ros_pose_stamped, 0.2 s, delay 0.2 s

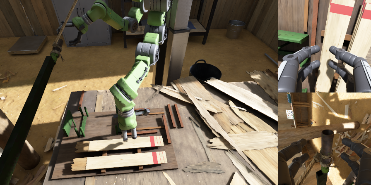R 541 -13 996, 86 2 -50, -50 -2 -86, 73, tips 18 -45 147, 18 44 146, -18 44 146, -18 -44 146. L 338 592 804, -1 -1 -100, 9 100 -1, 18, tips 18 17 146, 18 -17 147, -18 -17 147, -18 17 147. Base. Camera 413 994 1438, -21 -69 -69, -95 30 0
right_pose: {position: {x: 0.5410, y: -0.0135, z: 0.9963}, orientation: {x: -0.624, y: 0.603, z: -0.348, w: 0.356}}
right_gripper: {position: 0.0729}
right_thumb: {thumb_x: 0.0184, thumb_y: -0.0447, thumb_z: 0.1468}
right_index: {index_x: 0.0184, index_y: 0.0442, index_z: 0.1465}
right_middle: {middle_x: -0.0184, middle_y: 0.0442, middle_z: 0.1465}
right_ring: {ring_x: -0.0184, ring_y: -0.0442, ring_z: 0.1465}
left_pose: {position: {x: 0.3377, y: 0.5917, z: 0.8041}, orientation: {x: -0.043, y: -0.999, z: 0.005, w: 0.006}}
left_gripper: {position: 0.0182}
left_thumb: {thumb_x: 0.0184, thumb_y: 0.0168, thumb_z: 0.1461}
left_index: {index_x: 0.0184, index_y: -0.0175, index_z: 0.1468}
left_middle: {middle_x: -0.0184, middle_y: -0.0169, middle_z: 0.1467}
left_ring: {ring_x: -0.0184, ring_y: 0.0170, ring_z: 0.1468}
base: {forward: 0.0000, left: 0.0000, turn_left: 0.000}

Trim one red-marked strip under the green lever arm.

right_pose: {position: {x: 0.5411, y: -0.0134, z: 0.9961}, orientation: {x: -0.624, y: 0.602, z: -0.348, w: 0.356}}
right_gripper: {position: 0.0731}
right_thumb: {thumb_x: 0.0184, thumb_y: -0.0449, thumb_z: 0.1468}
right_index: {index_x: 0.0184, index_y: 0.0445, index_z: 0.1465}
right_middle: {middle_x: -0.0184, middle_y: 0.0445, middle_z: 0.1465}
right_ring: {ring_x: -0.0184, ring_y: -0.0445, ring_z: 0.1465}
left_pose: {position: {x: 0.3780, y: 0.6034, z: 0.7911}, orientation: {x: -0.112, y: -0.994, z: 0.001, w: 0.000}}
left_gripper: {position: 0.0179}
left_index: {index_x: 0.0184, index_y: -0.0176, index_z: 0.1467}
left_middle: {middle_x: -0.0184, middle_y: -0.0164, middle_z: 0.1466}
base: {forward: 0.0000, left: -0.0001, turn_left: 0.000}
